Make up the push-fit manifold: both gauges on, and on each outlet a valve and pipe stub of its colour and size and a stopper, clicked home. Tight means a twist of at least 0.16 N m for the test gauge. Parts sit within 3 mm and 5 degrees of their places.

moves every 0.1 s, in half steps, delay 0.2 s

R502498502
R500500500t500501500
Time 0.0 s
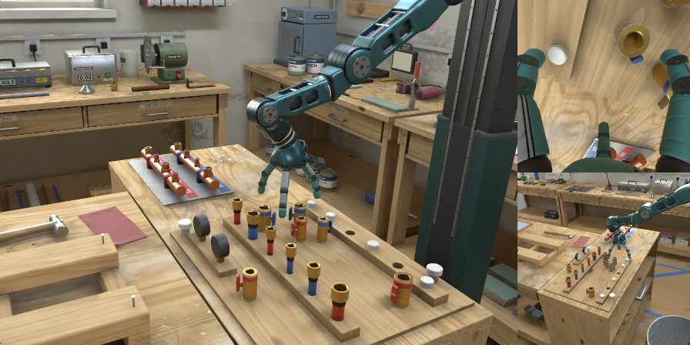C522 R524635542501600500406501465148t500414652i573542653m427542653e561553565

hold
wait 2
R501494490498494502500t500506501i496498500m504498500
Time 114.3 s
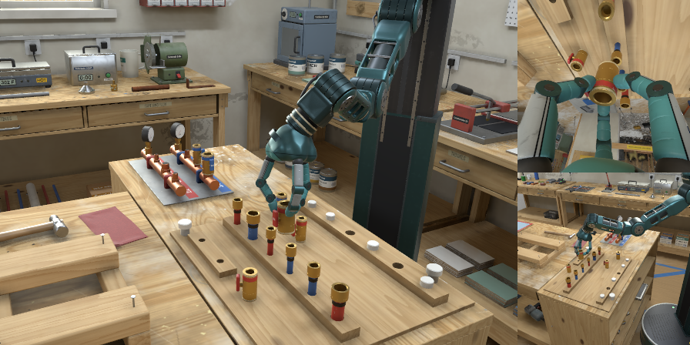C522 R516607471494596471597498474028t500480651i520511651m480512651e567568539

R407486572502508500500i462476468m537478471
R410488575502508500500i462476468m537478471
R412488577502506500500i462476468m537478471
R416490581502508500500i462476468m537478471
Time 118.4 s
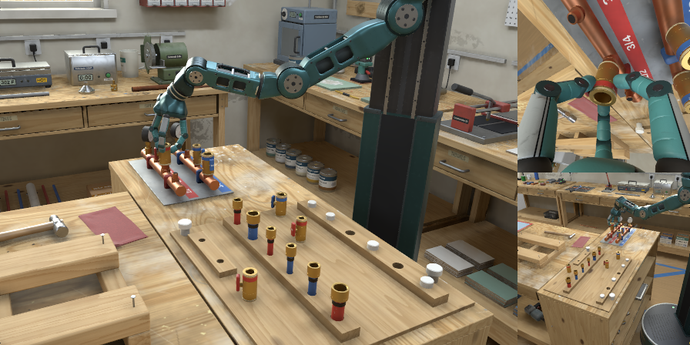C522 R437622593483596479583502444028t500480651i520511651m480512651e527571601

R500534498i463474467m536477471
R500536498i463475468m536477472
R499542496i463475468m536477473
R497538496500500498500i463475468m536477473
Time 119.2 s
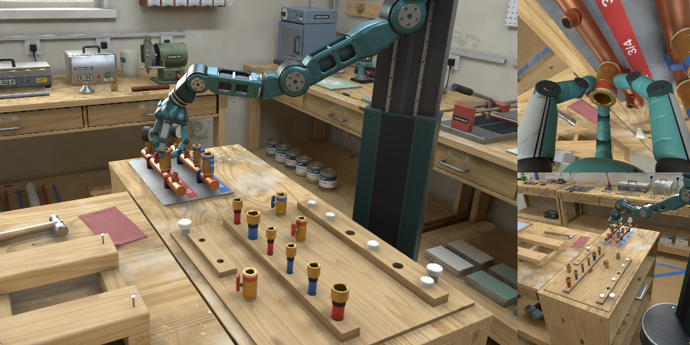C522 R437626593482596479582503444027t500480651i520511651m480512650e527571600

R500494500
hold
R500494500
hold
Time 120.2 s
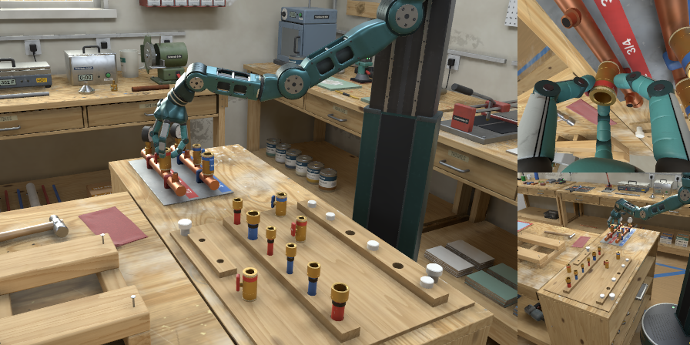C522 R437625593483596479583502444031t500478652i521512652m479512651e527572601

R500500500t500498500i501501500m499501500
R500486500t500489500i508504500m492505500
R501468496t500487500i511507500m489506500
R509456480502494500500i509505501m492505501
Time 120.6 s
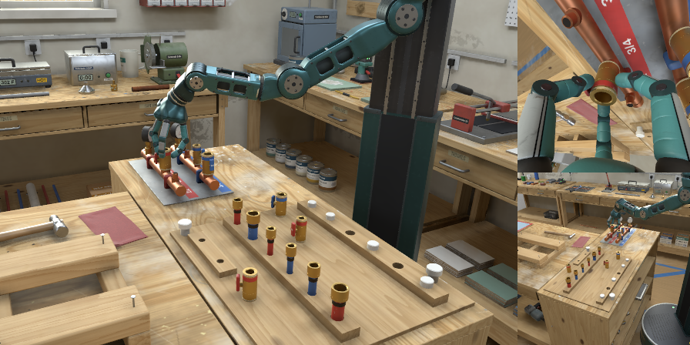C522 R437625593483596479583502444035t500476652i523513652m477513651e527572601

R520456459504488497500i504502501m497502501
R537466432506480497500t500498501
R550474410506472499500
R561484404508468499500
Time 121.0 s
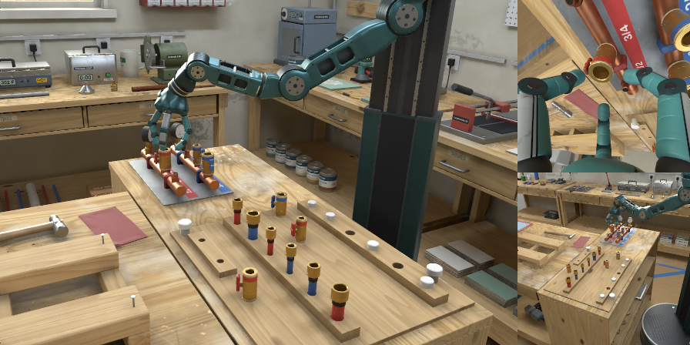C522 R440616588485597479585503448057t500464652i532519652m468518652e528573599

R568484408508468497500
R574488413508468497500
R579490416508468497500
R586494421508466499500
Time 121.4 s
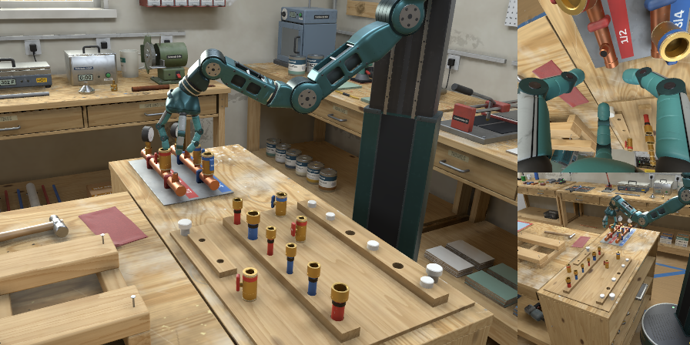C522 R453613569490598482595504468057t500463653i532518653m469518652e534579590

R591494429508466499500
R596498436508466499500
R597498442508466499500
R602502449508464497500
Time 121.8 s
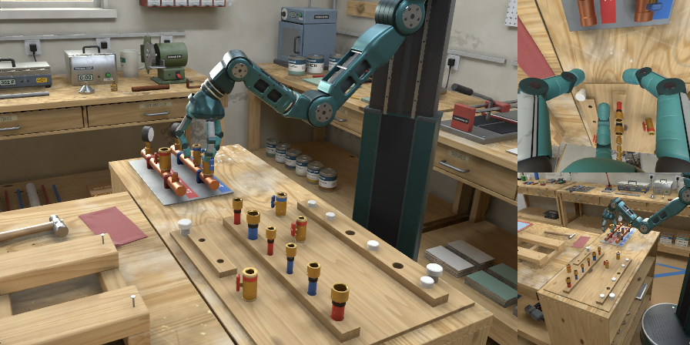C522 R471611553493599486599505492057t500463653i532518653m469518652e544587584

R605504457508464497500
R610508464510464499500
R611512472510464499500
R609520483510466499500
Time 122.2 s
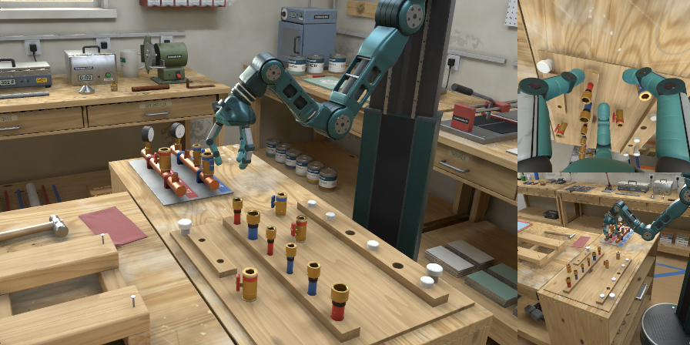C522 R492612544497600491598505517057t500463653i532518653m469518652e555594580

R600528492508468499500
R581534501508476497500
R557536506507482495500
R533530507
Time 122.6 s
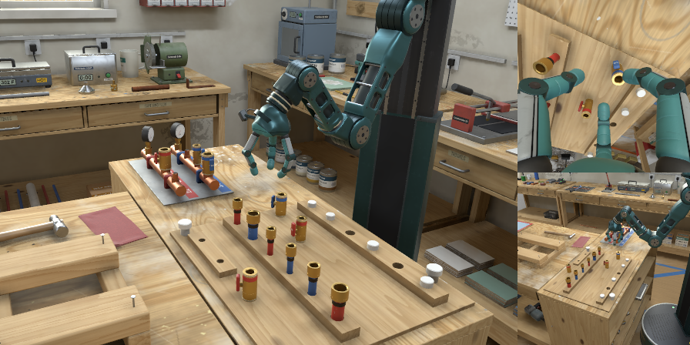C522 R514616541498600497592503540057t500463653i532518653m469518652e568601581

R517522506502496498500
R507512503
hold
hold
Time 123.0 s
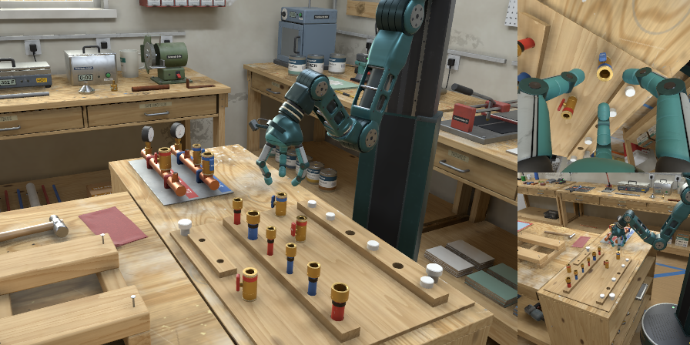C522 R521622542500600500589500546057t500463653i532518653m469518652e575605585

hold
R498518500t500506500i495497500m504498500
R498536500
R498548500t500506500m504498500
R500546500t500506500i495497500m504498500
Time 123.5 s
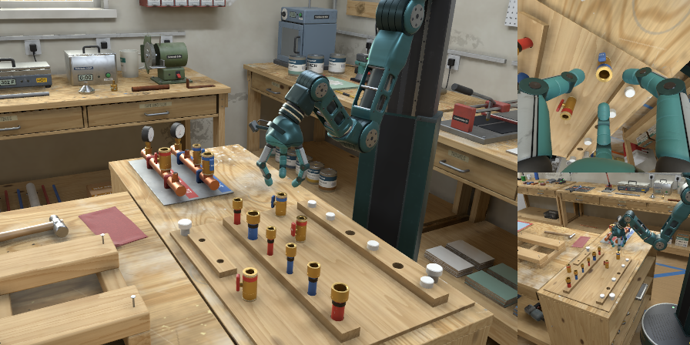C522 R521623543500600500589500546055t500464653i531518653m469518652e576605586

R500536500500500500500t500506500i495497500m504498500
R500526500t500506500m504498500
R500514500t500506500i495497500m504498500
R500508500t500506500i495497500m504498500
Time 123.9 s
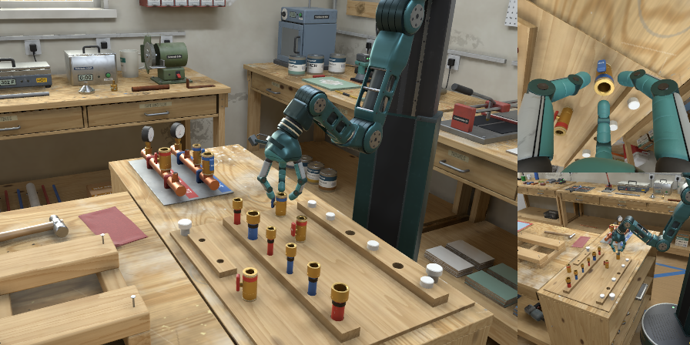C522 R521632543500600500589500546041t500472653i525514653m474515652e579607589

Rt500506500i495497500m504498500
Rt500506500i495497500m504498500
Rt500506500i495497500m504498500
Rt500500499i499500499m504498500
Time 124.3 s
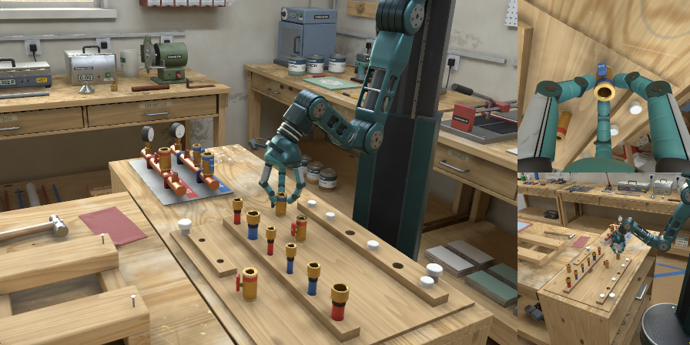C522 R520634543500600500589500546029t500480653i519511653m478513652e580607589

Ri500500499m504498500
Rt500515493i482489490m516491492
Rt500528485i467481478m529483480
Rt500528484i467481476m530483478
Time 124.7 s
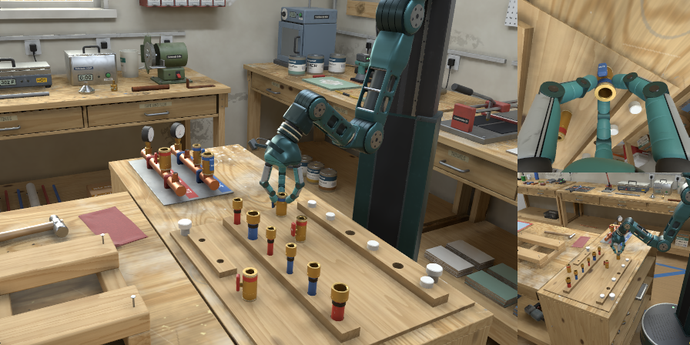C522 R521634543500600500589500546025t500481653i519511653m481511653e580607589

Rt500526485i467481476
Rm528484480
R500496500
R498484500
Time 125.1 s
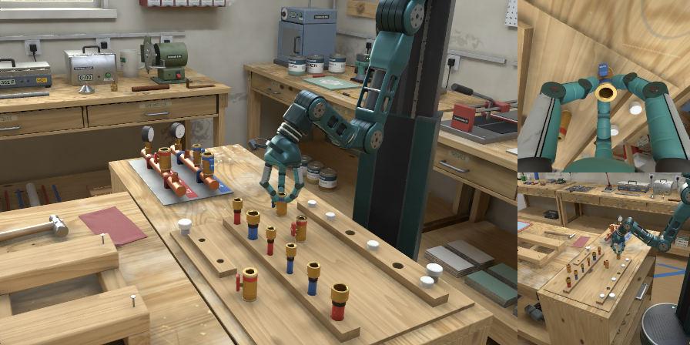C522 R520634543500600500589500546020t500484652i517510652m484509651e580607589

R493466497
R481448493498502502500
R466436491497506505500t500527484i465479474m530483478
R443428498495512505500t500530481i462477469m534481473
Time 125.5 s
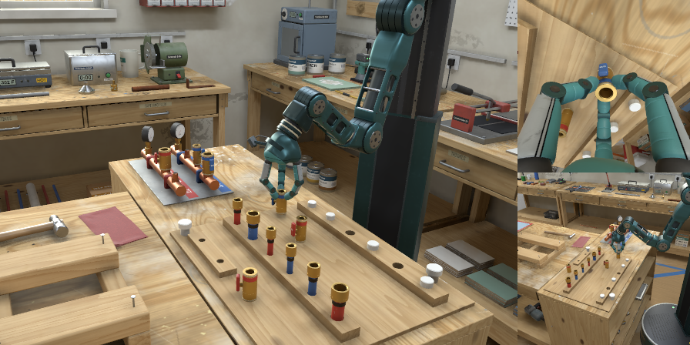C522 R520631542500600500589500546020t500484652i517510652m484510651e579606588

R426426506497516505500t500533478i459476464m537479469
R414434522499520504500t500534477i458475462m538479467
R410444533498524502500m538479467
R407454545498526502500m538479467
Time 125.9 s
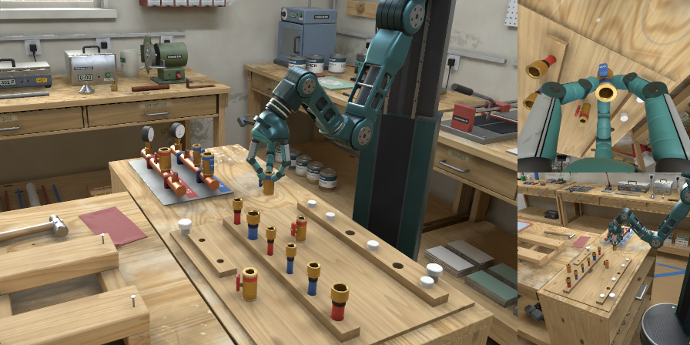C522 R509617542497600497592504539019t500485652i517510652m484509651e568601582

R411460553498526502500
R414466561500526500500
R417470568500526500500
R420474574500526500500
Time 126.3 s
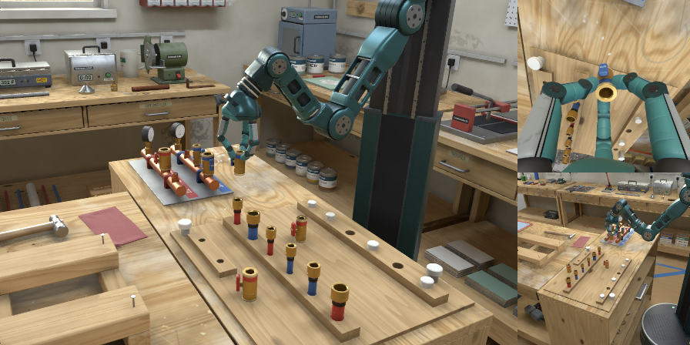C522 R491607550495600497597505522019t500485652i517510652m484509651e554594581

R422478580500526500500
R429482585502526500500t501533477i458475461m538480467
R434484590502526500500t501533477i458475461m538480467
R441488593500526500500t501533477i458475461m538480467
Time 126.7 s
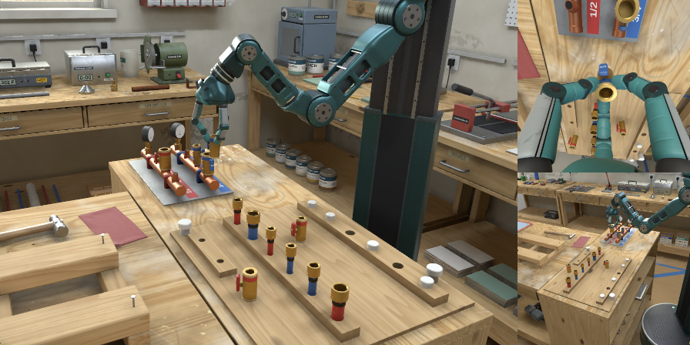C522 R474602565496600497600504504019t500485652i517510652m484509651e542586585

R445492597500526498500t501533477i458474461m538480467
R450496600502526498500t501533477i458474461m538480467
R456498603502524498500t501533477i458474461m538480467
R462504604502524500500t501533477i458474461m538480467
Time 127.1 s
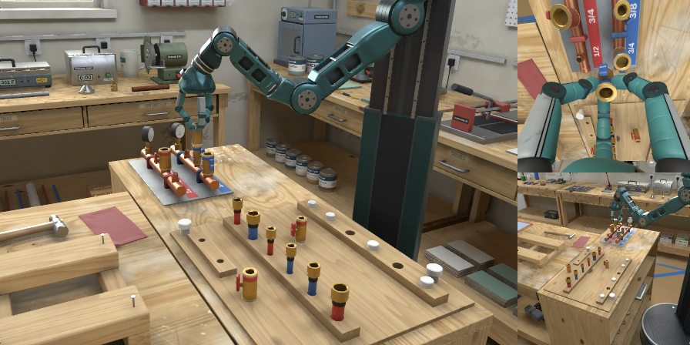C522 R461600584497600498599503485019t500485652i517510652m484509651e534579593

R468510605502524500500t501533477i458474461m538480467
R474520603502524498500t501533477i458474461m538480467
R481526596500520498500t501533477i458474461m538480467
R489534576500516498500t501533477i458474461m538480467
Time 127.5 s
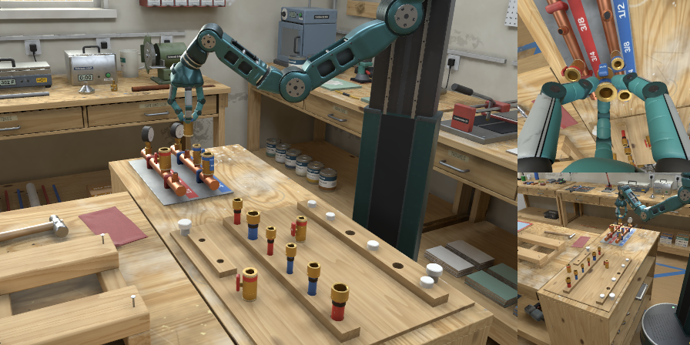C522 R452601605499600500595501468019t500485652i517510652m484509651e528574603

R494534555500512500500t501533477i458474461m538480467
R498530531t501533477i458474461m538481467
R502524512t501533477i458474460m538481467
R502512502t501533478i458474461m538481468
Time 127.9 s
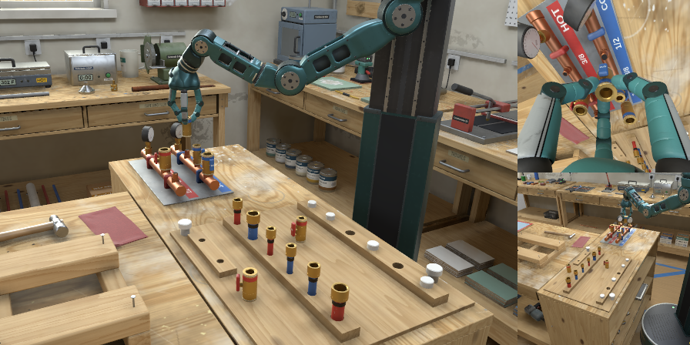C522 R449608621500600499590499457019t500485652i517510652m484509651e527571610

Rt501533478i458474461m538481468
Rt501533478i458474461m538481468
Rt501533478i458474461m538481468
R500502500502502500500t501533478i458474461m538481468
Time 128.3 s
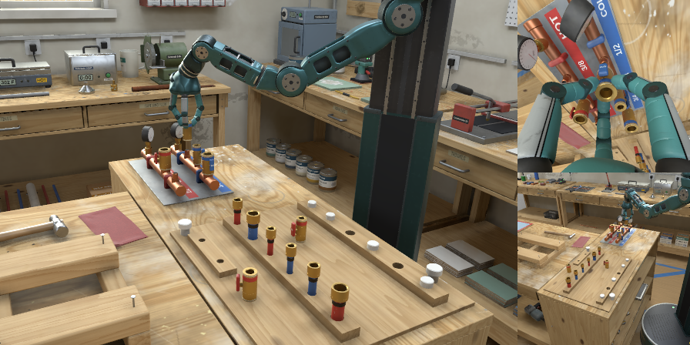C522 R449611623500600500590500456019t500485652i517510652m484509651e528573611

R498512500504502499500t501533478i458474461m538481468
R494524499506500497500t501533477i458474460m538481468
R494528501508498497500t501533477i458474460m538481468
R496526501t501533477i458474460m538481468
R498522500t501533478i458474461m538481469
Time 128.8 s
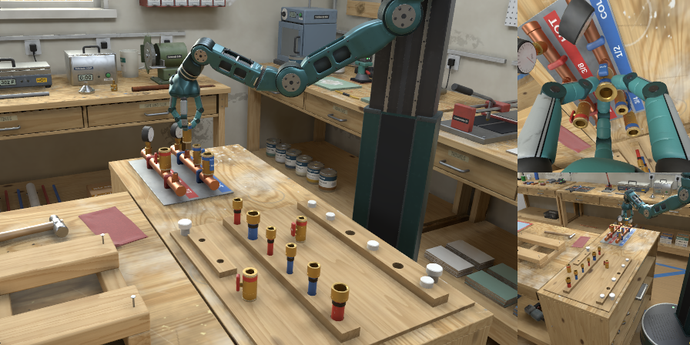C522 R448614623501600502589500455019t500485652i517510652m484509651e528572610

R500518500t501533478i458474461m538481469
R500516500t501533478i458474461m538482469
R502516500t501533477i458474460m538482468
R500520500t501533478i458474460m538482469
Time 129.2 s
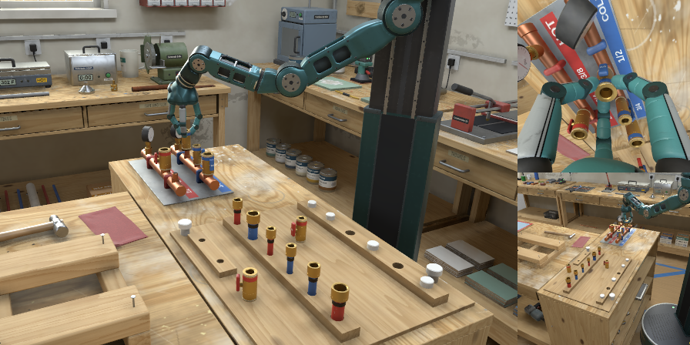C522 R448619623502600504590500456019t500485652i517510652m484509651e528573610

R500524500t501533478i459474462m538482469
R500528500t501533477i459474461m538482469
R500532500t501533477i459474461m538482469
R500538500t501533478i459474462m537482470
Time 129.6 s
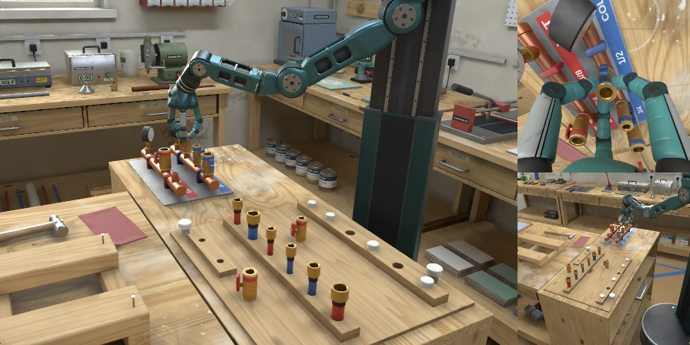C522 R448622623502600504590500456019t500485652i517510652m484509651e528573610

R500544500t502533478i459474462m537482470
R498538500t500534476i458476463m537478467
R498534500
R498524500
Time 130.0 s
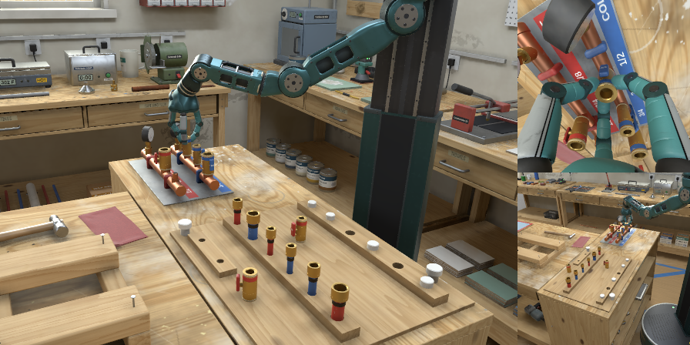C522 R448624623500600504590502456019t500485651i517510652m484509650e528573610

R498512500
R498504500
R498496500
hold
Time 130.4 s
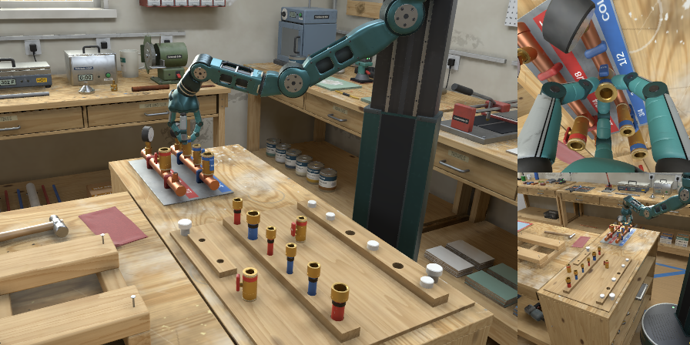C522 R448624623501600504590501456019t500485651i517510652m484509650e528573610

R498496500
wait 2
R498500500t500518490i475486485m521488487
R498502500t500499500i499500500m501500500
Ri501500500m499500500
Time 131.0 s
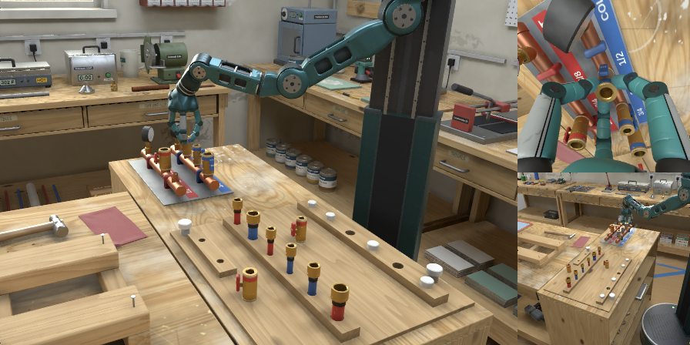C522 R448624623502600504590500456019t500485651i517510652m484509650e528574610

Rt500499500m499500500
Rt500499500i501500500m499500500
R500500500t500498500i501501500m499501500
R500486500t500489500i506504499m492505500
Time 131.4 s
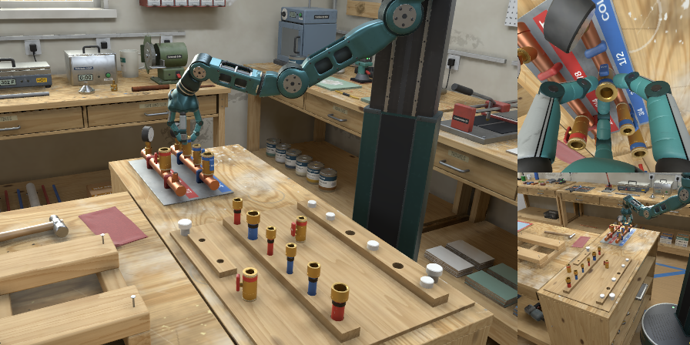C522 R448624623501600504590501456024t500483652i520512653m482510651e528573610

R501470496t500484500i512507499m484509500
R501458480t500486500i510506499m488507501
R504458455500498500500i506503500m494504501
R507466424500496502500m500500501
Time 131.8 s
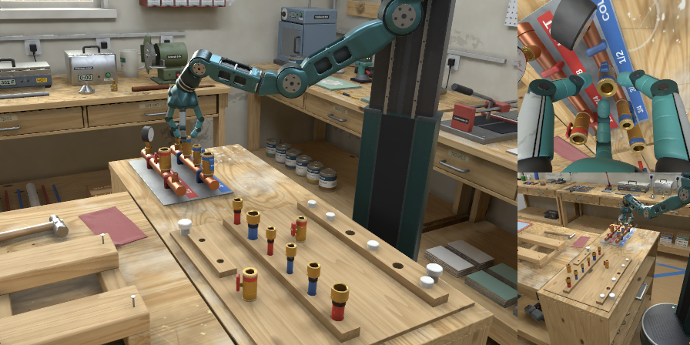C522 R448620623501600504590501456045t500471652i527516652m472516651e528573610

R515480403500496502500t500499500
R521490392498496502500
R523492390498496502500
R529498391498496500500
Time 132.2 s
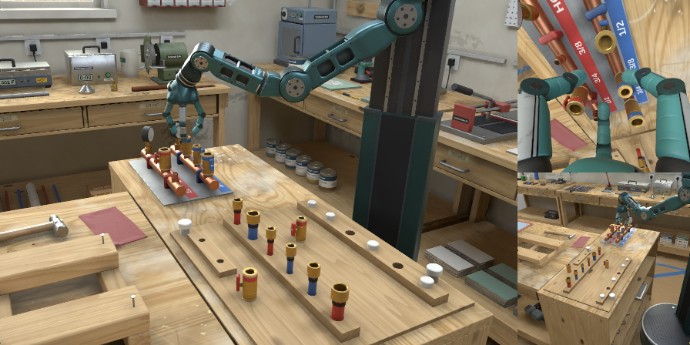C522 R450614607500600504591502458053t500466652i531518652m470518652e529575603

R533498394496496501500
R538500398496496503500
R542502397496496503500
R546504399496496503500
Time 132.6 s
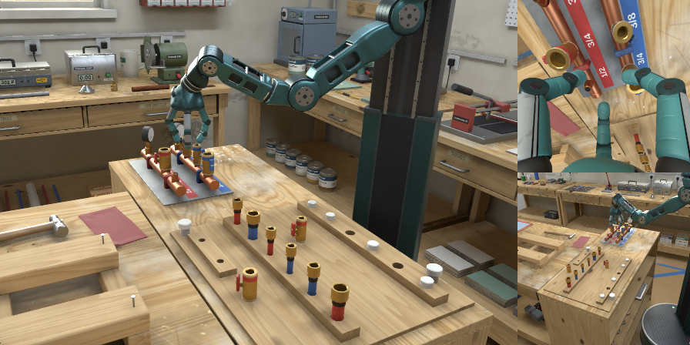C522 R456613585498600502592503461053t500466652i531518652m470517652e533578592

R550504400496496503500
R555504405497496505500
R559504407497496505500
R564504410494496503500
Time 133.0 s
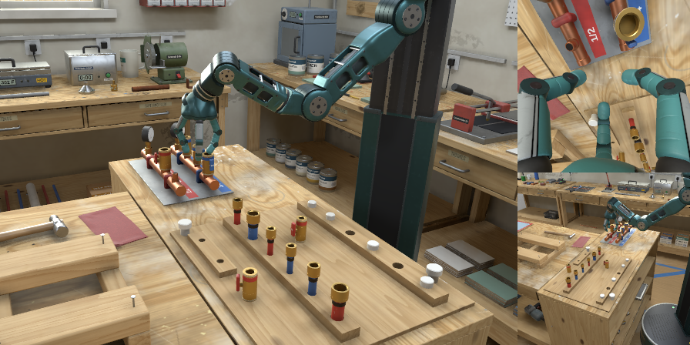C522 R466614564496600500593504463053t500466652i531518652m470517652e540582583

R566504412494496503500
R573506415494498503500
R575506419494498503500
R580508422492498503500
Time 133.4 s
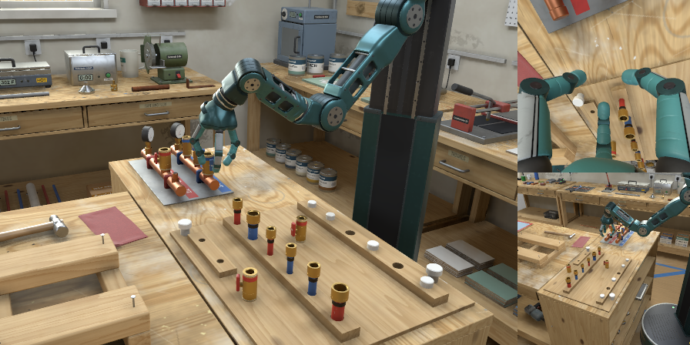C522 R479615546492600497594506466053t500466652i531518652m470517652e549587575

R583508428492496503500
R587508431492496503500
R588508437492498503500
R593510440490498503500
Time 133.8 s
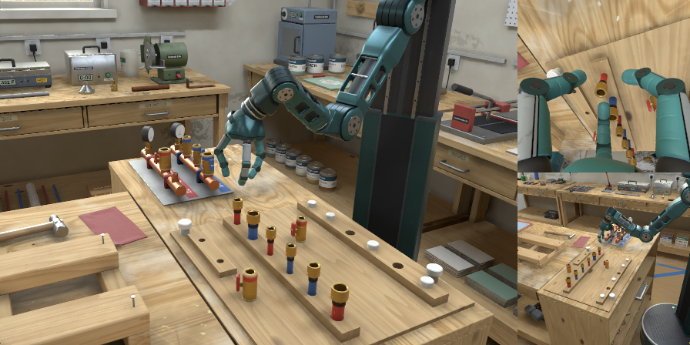C522 R496616530490599492594507467053t500466652i531518652m470517652e559592570

R595510444490496503500
R596512452490496503500
R591514459490498503500
R578518469492498503500
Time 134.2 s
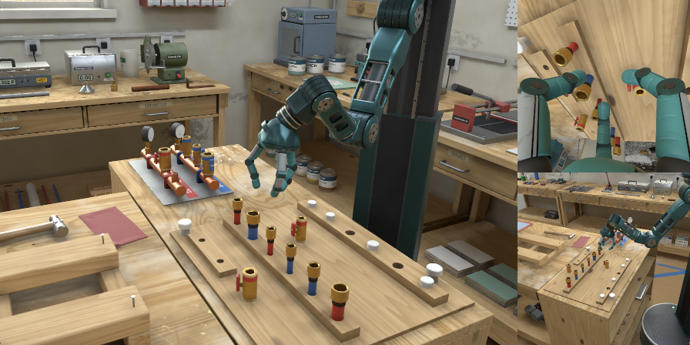C522 R515618518487598485595508469053t500466652i531518652m470517652e571596568

R561518477494498501500
R539518488
R522516495496500499500
hold
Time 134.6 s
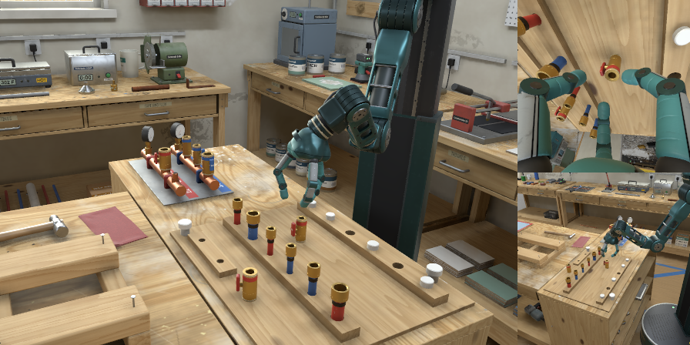C522 R531622512485597480595508469053t500466652i531518652m470517652e580600569

hold
hold
hold
R498518498t500502500i498499500m502499500
R497536496t500504500i496498500m504497500
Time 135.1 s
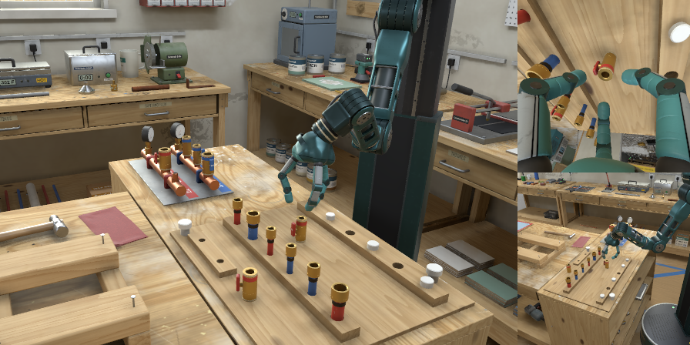C522 R532623512485597478595507469053t500466652i531518652m470517652e582601570

R495548497
R495546497t500504500i496498500m504497500
R497538496500500502500t500504500i496498500m504497500
R499526496t500504500m504497500
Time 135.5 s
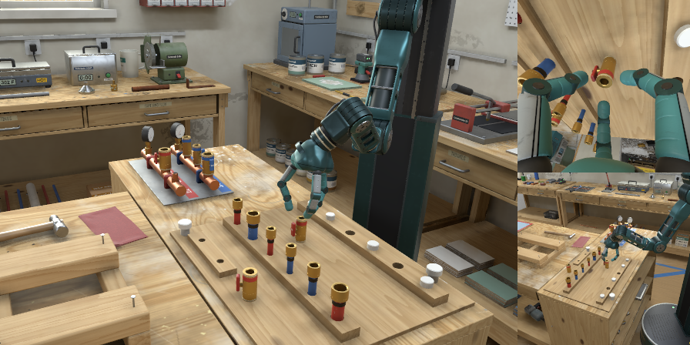C522 R532629511486597479595507469047t500469652i528516652m473516652e583602572

R500514498t500504500i496498500m504497500
R498506500t500504500i496498500m504497500
R498502500t500504500m504497500
Rt500504500i496498500m504497500
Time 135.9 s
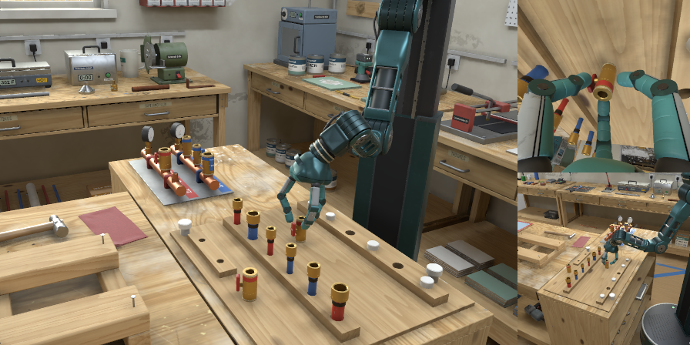C522 R531635510485597479595508469037t500473652i524514652m478513653e583603573

Rt500504500i496498500m505497500
Rt500504500m505497500
Rt500504501i496498501m505497500
Rt500504500i496498500m500500499
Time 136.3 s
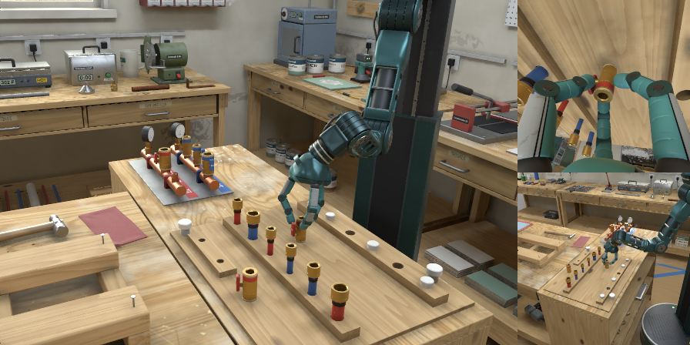C522 R531635510485597479595508469027t500478652i520512652m482510653e583603573

Rt500505500i501500500m500500499
Rt500507496i491495495m511494494
Rt500520489i474485483m528484482
Rt500530479i461478468m540477466
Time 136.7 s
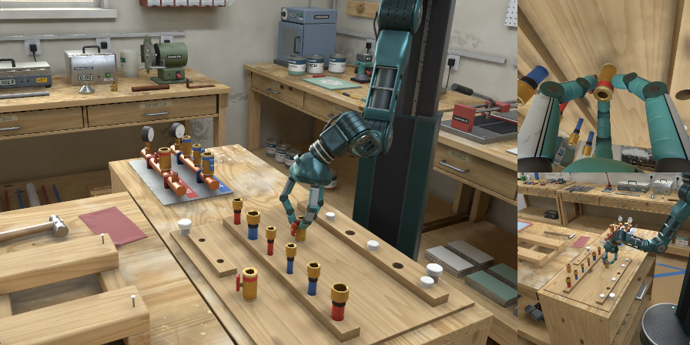C522 R531635510485597479595508469023t500482653i518510653m483510653e583603573

R500498500t500532477i459477463m541476462
R500484500m540477463
R496466499t500531479
R485446496502500500500t500526484i464480471m535480471
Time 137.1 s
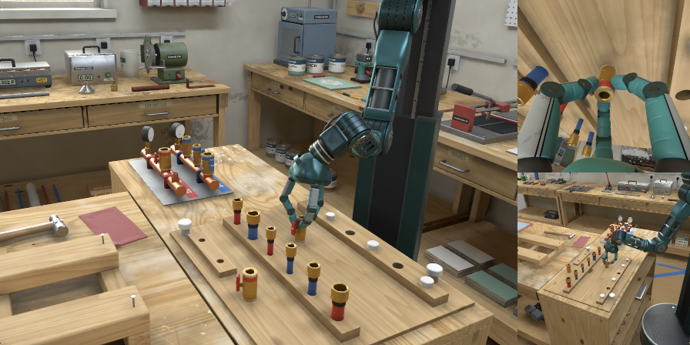C522 R531635510485597479595508469017t500485651i517510652m487508651e583603573

R469434496t500521488i469483478m531483478
R445426500504500499500t500524485i465481473m534481473
R426428506504500499500t500527482i462479468m537479468
R411438513506500499500t500530479i459477463m540478463
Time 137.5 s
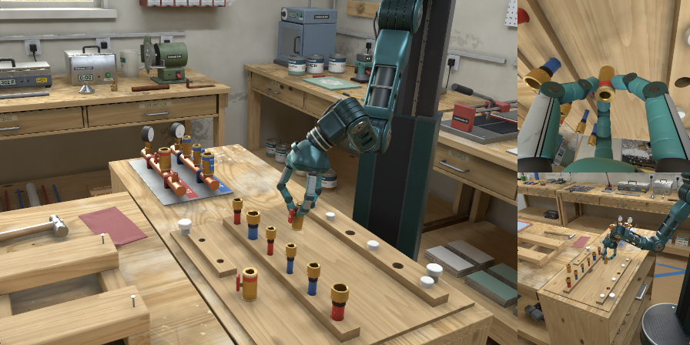C522 R528626510485597480595508469017t500485651i517510652m486508651e580600569

R402446520506500497500i459477463m540478463
R399454528i459477463m540478463
R400460534504500499500i459477463m540478463
R403464540504500499500
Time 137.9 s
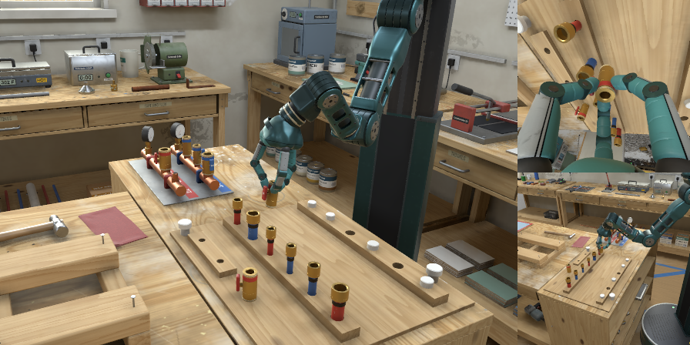C522 R511613512486598484595508469017t500485650i517510652m487508651e568592562

R404466546
R406470552502500500500
R409472557502500500500t500530480i459478463m540478463
R410472561502500500500i459478463m540478463
